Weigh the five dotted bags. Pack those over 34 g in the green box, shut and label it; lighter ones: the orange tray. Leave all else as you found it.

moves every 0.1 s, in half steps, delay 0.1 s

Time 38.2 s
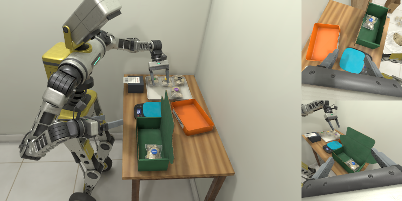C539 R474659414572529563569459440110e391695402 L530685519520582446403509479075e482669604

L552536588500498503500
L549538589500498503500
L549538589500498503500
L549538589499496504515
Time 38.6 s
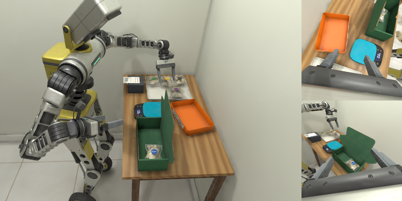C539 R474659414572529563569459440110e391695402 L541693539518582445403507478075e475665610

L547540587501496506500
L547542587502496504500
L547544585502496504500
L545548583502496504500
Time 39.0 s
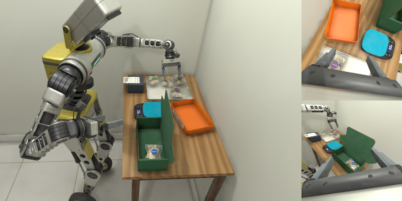C539 R474659414572529563569459440110e391695402 L552702558517582446403503475090e475665610

L541554575502496504500
L536556566
L527550547502498501500
L516540529502498501500
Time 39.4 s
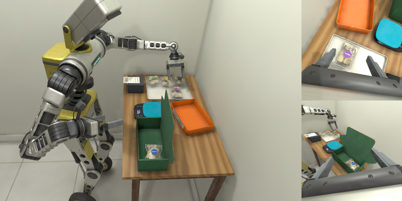C539 R474659414572529563569459440110e391695402 L561713575516583446404501473090e480668605

L506522512
hold
L500500500
hold
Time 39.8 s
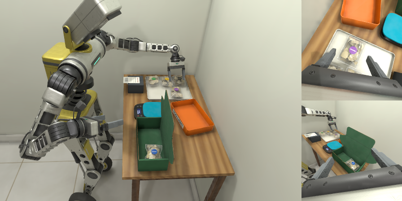C539 R474659414572529563569459440110e391695402 L563719578516583447404500472090e483669603

L500504497
L499516477497506500500
L498532459496514499500
L499554467
L501570488498504499500
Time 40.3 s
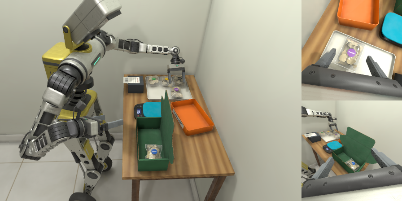C539 R474659414572529563569459440110e391695402 L563722574513582445403500477090e484671600

L501562498
L500542500500500500500
L500526500
L499518502
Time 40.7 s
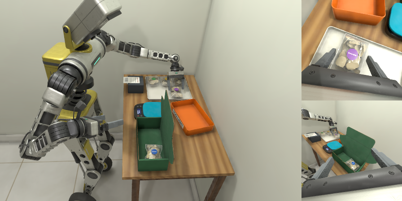C539 R474659414572529563569459440110e391695402 L563735572512582444402500479090e486675596

L500514500
L500514500
L500510500
hold
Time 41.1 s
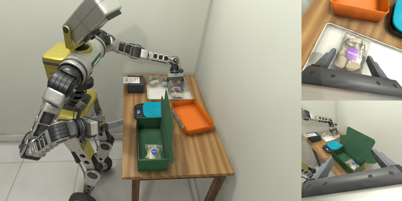C539 R474659414572529563569459440110e391695402 L563738572512582444402500479090e487676594

hold
L500500500500500500490
L500500500500500500490
L500500500500500500490
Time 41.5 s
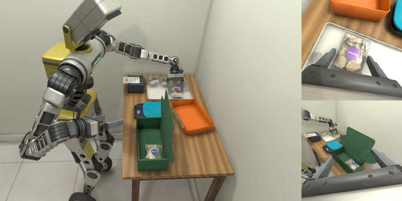C539 R474659414572529563569459440110e391695402 L563739572512582444402500479090e487676594

L500500500500500500490
L500500500500500500490
L500500500500500500490
L500500500500500500490
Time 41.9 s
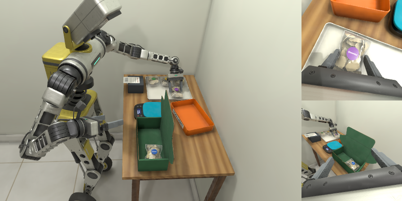C539 R474659414572529563569459440110e391695402 L563739572512582444402501479071e487676594

L500500500500500500496
hold
hold
hold
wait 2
